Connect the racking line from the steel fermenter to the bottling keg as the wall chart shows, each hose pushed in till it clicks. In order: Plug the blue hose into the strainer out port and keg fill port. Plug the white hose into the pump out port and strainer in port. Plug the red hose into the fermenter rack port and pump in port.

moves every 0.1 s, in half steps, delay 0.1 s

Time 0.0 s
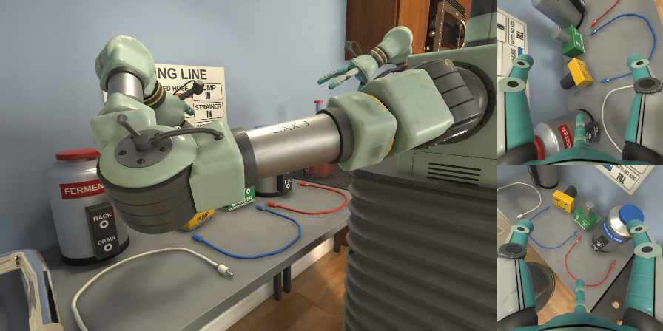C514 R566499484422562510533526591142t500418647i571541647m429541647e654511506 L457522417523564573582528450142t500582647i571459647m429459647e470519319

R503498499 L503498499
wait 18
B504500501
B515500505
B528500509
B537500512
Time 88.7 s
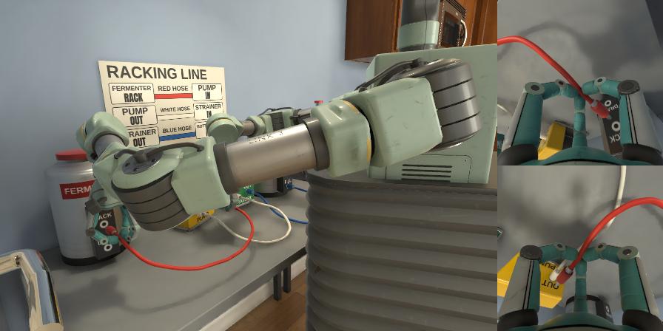C514 R477580444500600500456500410007t500488631i510507631m491507631e521523497 L421574389502600497417501444005t500512632i506492630m491494631e465527336

R541538577500496500500 L493498507
R524536566
R505526551
R495518537501498498500
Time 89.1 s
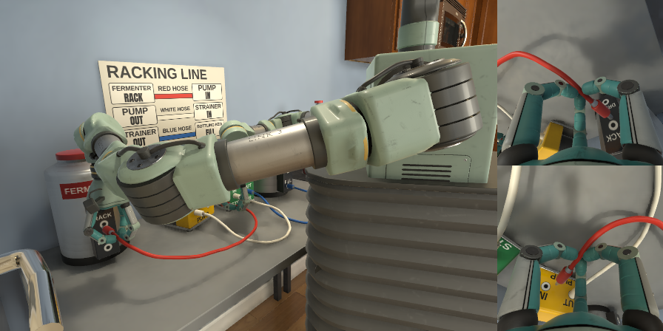C514 R484587457500600499458499409007t500488631i509508631m491506631e532527507 L420575390503600497417501444005t500512632i506492630m491495631e465526340

R489510521
R490504512
R492500505
hold
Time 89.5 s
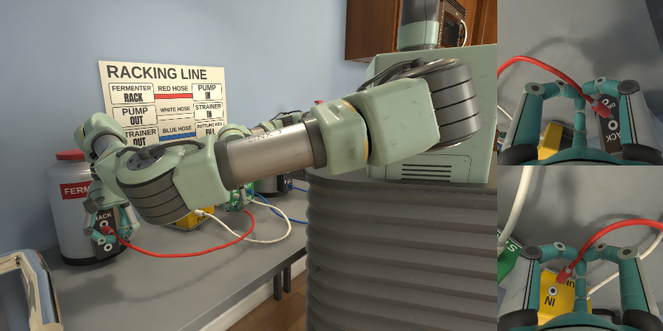C514 R482589461501600500459500409007t500488631i509508631m491506631e534527509 L419575390502600497417500444005t500512632i505492630m491495631e465526340

hold
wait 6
R500498500 L502498501500502500500
R494498501 L499498504500506500500
R489498502 L495498511498510499500
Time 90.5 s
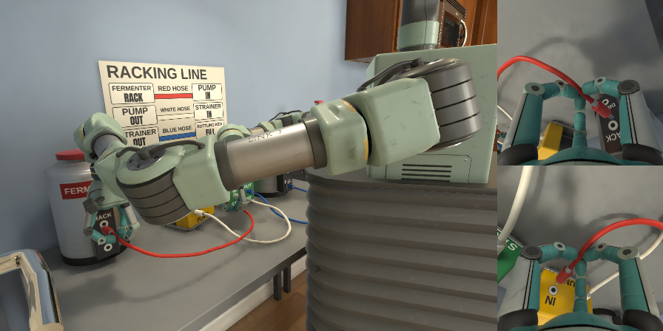C514 R481589461500600500459500409007t500488631i509508631m491506631e534527508 L419575390502600497417500444005t500512632i505492630m491495631e465526340

R483496503 L492496516498512499500
R481496504501500503500 L488496518498514499500
R479496503 L490496520499514497500
R483496503 L493496514499512497500
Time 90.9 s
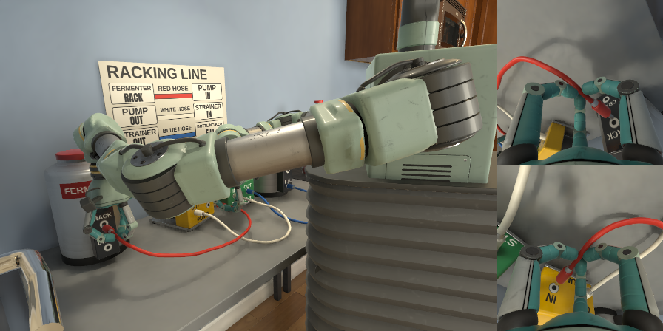C514 R479589462500600500458500409007t500488631i509508631m491506631e532527507 L418575393503600496414501449005t500512632i505492630m491495631e465526344

R489496502 L498496511498508499500
L499498504
R498498499
L503496499
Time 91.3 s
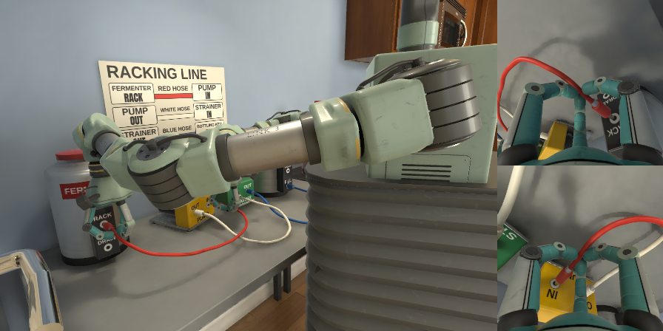C514 R476589463499600500459500409007t500488631i509508631m491506631e531527507 L416575395504600495411502454005t500512632i505492630m491495631e465525349

hold
hold
hold
R502498501 L500498500500502500500
R499502504501500503500 L496500502
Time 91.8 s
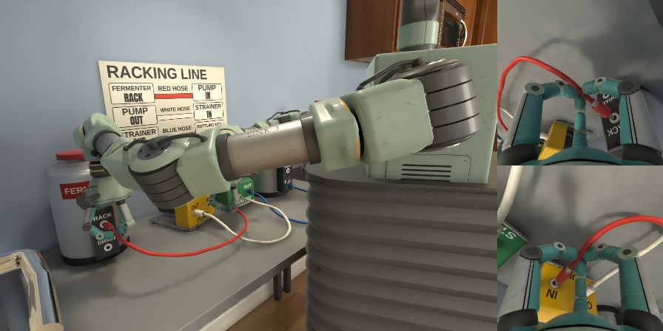C514 R476589463499600500458500409007t500488631i509508631m491506631e531527506 L416575395504600495411501454005t500512632i505492630m491495631e465525350

R497504505 L494502506502504501500
R494506506502500504500 L495502508
R490504505 L496502509
R490502505 L496502509
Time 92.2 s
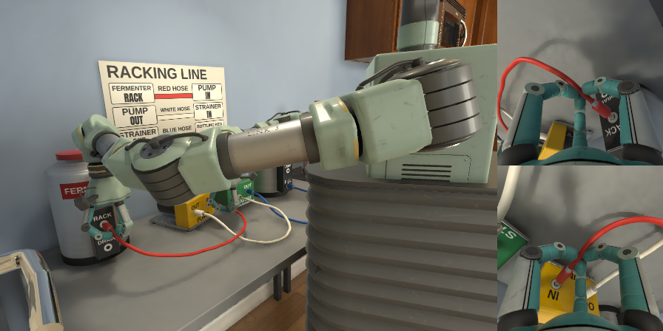C514 R475591464498600501458500409007t500488631i509508631m491506631e532527507 L415576397504600496410501456005t500512632i505492630m491495631e465524352

R488498504 L496498509
R488494504 L497494512
R488492504 L496490514502500504500
R484492506502500504500 L493488514504500505500
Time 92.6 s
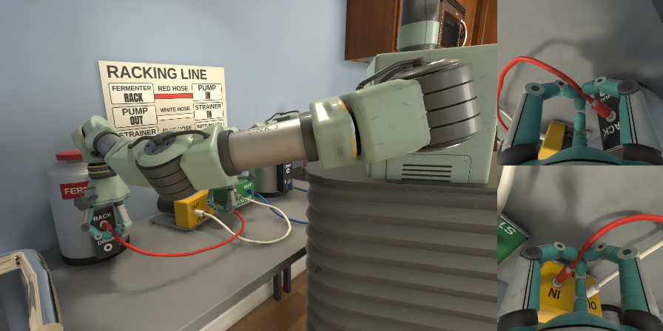C514 R473591464498600501458500409007t500488631i509508631m491506631e531527506 L414576398504600496410501455005t500512632i505491630m491495631e466524355

R482494510504500505500 L492492516507500507500
R479496510505500508500 L490494515509500508500
R482496510503500507500 L491496518509502508500
R481496511503500507500 L490494520510502507500m515509487
